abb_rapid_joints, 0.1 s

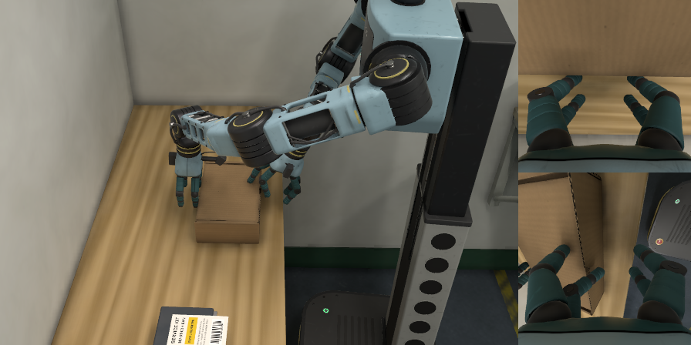R joints 22 23 -80 112 3 -87 -104, 319 -11 59, 39 3 -92, -92 -9 -39, 86, tips 18 -55 133, 19 47 131, -19 46 131, -19 -8 129. L joints 66 6 -97 55 72 -67 -30, 524 31 65, 6 1 -100, -10 99 0, 59, tips 19 38 131, 19 -38 131, -19 -37 131, -19 38 131. Torso joints 830. Base. Camera 207 1138 1045, 10 -77 -63, -99 -12 0
T_ROB_R: MoveAbsJ [21.6,22.9,-79.9,111.6,2.8,-87.0,-104.3], vmax, fine, tool0;
T_ROB_R: g_MoveTo 85.8;
T_ROB_R: Set_thumb [18.3,-55.2,132.9];
T_ROB_R: Set_index [18.6,46.8,130.7];
T_ROB_R: Set_middle [-18.6,45.6,130.6];
T_ROB_R: Set_ring [-18.6,-7.8,129.2];
T_ROB_L: MoveAbsJ [65.9,6.3,-97.2,55.2,71.8,-67.0,-29.5], vmax, fine, tool0;
T_ROB_L: g_MoveTo 59.5;
T_ROB_L: Set_thumb [18.7,37.9,130.8];
T_ROB_L: Set_index [18.6,-37.8,131.0];
T_ROB_L: Set_middle [-18.6,-37.4,130.8];
T_ROB_L: Set_ring [-18.6,37.9,131.2];
Set_torso [829.5];
Set_base [0.0,0.0,0.0];

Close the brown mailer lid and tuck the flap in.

T_ROB_R: MoveAbsJ [21.5,23.1,-79.7,111.2,3.6,-86.2,-104.7], vmax, fine, tool0;
T_ROB_R: g_MoveTo 100.5;
T_ROB_R: Set_thumb [18.3,-70.7,126.4];
T_ROB_R: Set_index [18.6,46.7,130.8];
T_ROB_R: Set_ring [-18.6,-8.0,129.3];
T_ROB_L: g_MoveTo 58.7;
T_ROB_L: Set_thumb [18.8,37.8,130.8];
T_ROB_L: Set_index [18.6,-37.4,131.0];
T_ROB_L: Set_middle [-18.6,-37.7,130.7];
T_ROB_L: Set_ring [-18.6,37.7,130.9];
